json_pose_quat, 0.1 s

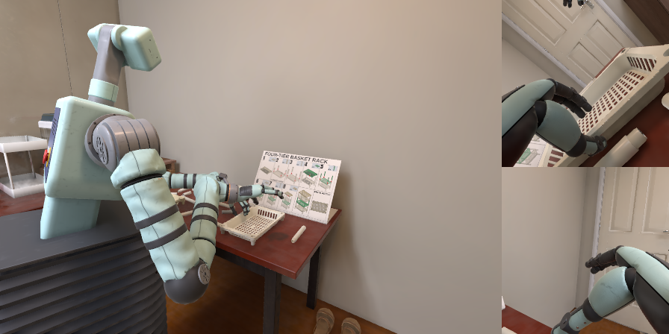R 513 -238 814, 82 -1 -57, 32 -82 48, 81, tips 13 -10 103, 18 89 104, 3 90 105. L 581 -3 652, 12 -41 -90, -26 86 -43, 38, tips 12 -14 104, 18 -64 105, 4 -65 105. Base. Camera -25 -783 1109, 63 74 -24, 77 -64 2
{"right": {"position": [0.513, -0.238, 0.814], "rotation": [0.145, 0.846, 0.262, 0.441], "gripper": 0.081, "thumb": [0.013, -0.010, 0.103], "index": [0.018, 0.089, 0.104], "middle": [0.003, 0.090, 0.105]}, "left": {"position": [0.581, -0.003, 0.652], "rotation": [0.032, -0.144, 0.965, -0.217], "gripper": 0.038, "thumb": [0.012, -0.014, 0.104], "index": [0.018, -0.064, 0.105], "middle": [0.004, -0.065, 0.105]}, "base": [0.000, 0.000, 0.000]}

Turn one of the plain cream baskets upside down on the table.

{"left": {"position": [0.581, -0.003, 0.640], "rotation": [0.033, -0.144, 0.965, -0.216], "index": [0.018, -0.065, 0.105]}}
